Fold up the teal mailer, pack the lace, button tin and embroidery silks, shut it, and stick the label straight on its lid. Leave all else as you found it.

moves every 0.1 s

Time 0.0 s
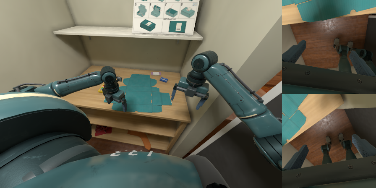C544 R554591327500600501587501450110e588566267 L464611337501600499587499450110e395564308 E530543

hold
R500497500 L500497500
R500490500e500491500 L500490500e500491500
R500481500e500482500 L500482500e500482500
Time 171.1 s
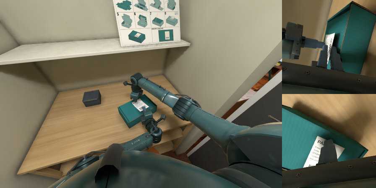C544 R490634372492599512525491596000e546582312 L504631351476524594514597479008e453605262 E486543

L504496485e497503496
R501501500 L496493478500500500540e485506494
R501494499 L479490474500499500540e469510490
R506490492 L464487471500499500540e456511485
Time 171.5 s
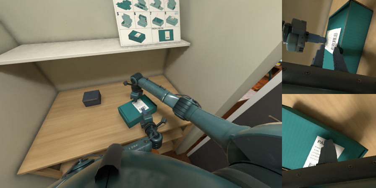C544 R490633371492599511525491596000e547582311 L501628342476524594514597479026e447607258 E486543

R515491480 L456484467500500500534e449509481
R518502477 L453482466500500500500e447505478
R511513486 L452483465e449502477
R503515495 L456484469e455498478
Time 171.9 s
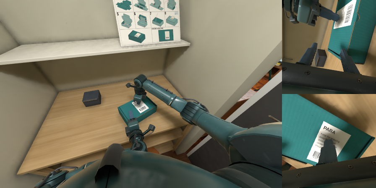C544 R495633364492599512525491596000e556587308 L482621328476525594515597478060e425610250 E486543

R500509499 L463487474e463496480
R500502499 L475491483e475496486
R501494499 L489496493
R506490491 L497499499
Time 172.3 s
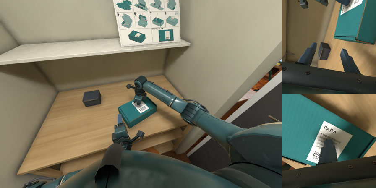C544 R496633363492599511525491596000e556587308 L471617320476525594515597478060e414609244 E486543

R516492478
R518502475
R511513486
R503515496
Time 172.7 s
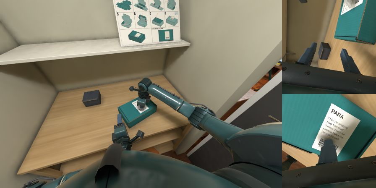C544 R501633356492599512525491596000e564591304 L471617320476524594514597479060e414609244 E486543

R500509499
R500498500
R500485500
R507476503501503503540
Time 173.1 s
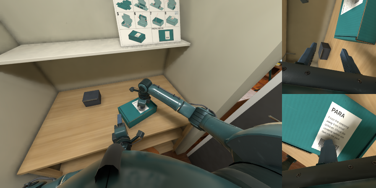C544 R501632355492599511525491596000e565590304 L471617320476524594514597479060e414609243 E486543

R521477507504508507540
R535483512506513509540
R542484515507516511540
R544482516507517513540
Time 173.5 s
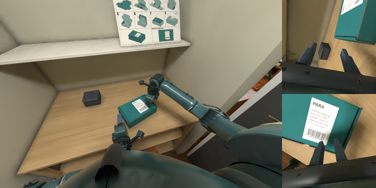C544 R514623360482596521542488590029e578590300 L471617320476524594515597479060e414609244 E486543

R544482516508517513500
R539484515507515511500
R533487512506512509500
R523491508504508506500
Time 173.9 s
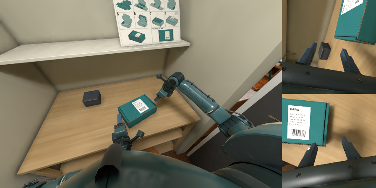C544 R531616366473589536563488577060e593589292 L471617320476524594515597479060e414609244 E486543

R510496503
R502499501
hold
hold
